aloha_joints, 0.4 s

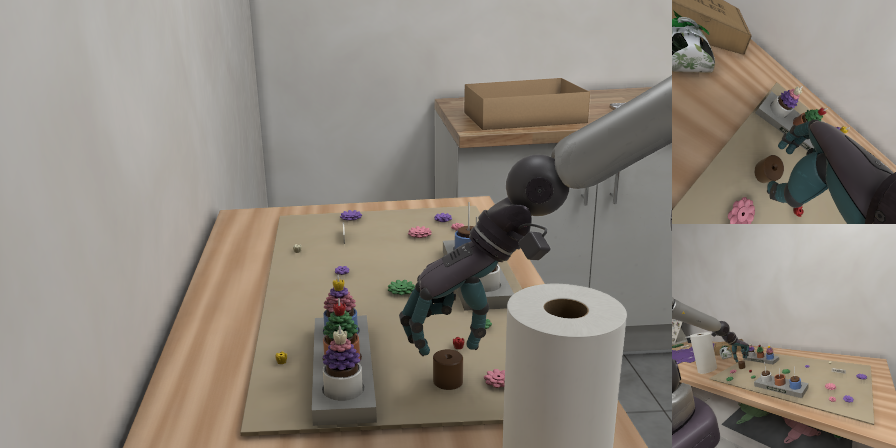R joints -73 55 -57 97 63 22 -14, 555 288 73, 0 0 -100, 100 7 0, 50, tips 15 14 124, 24 79 125, 6 79 125, -10 40 66, -21 39 60. Torso joints 719. Base. Camera 623 1150 575, 8 -93 -36, -100 -6 -5
[-1.280, 0.957, -0.989, 1.692, 1.093, 0.390, -0.243, 0.52, 0.015, 0.014, 0.124, 0.024, 0.079, 0.125, 0.006, 0.079, 0.125, -0.010, 0.040, 0.066, -0.021, 0.039, 0.060, 0.719, 0.000, 0.000, 0.000]

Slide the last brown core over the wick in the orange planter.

[-1.251, 0.969, -0.941, 1.694, 1.121, 0.348, -0.273, 0.42, 0.015, 0.019, 0.124, 0.024, 0.074, 0.125, 0.006, 0.074, 0.125, -0.010, 0.040, 0.066, -0.021, 0.039, 0.060, 0.719, 0.000, 0.000, 0.000]
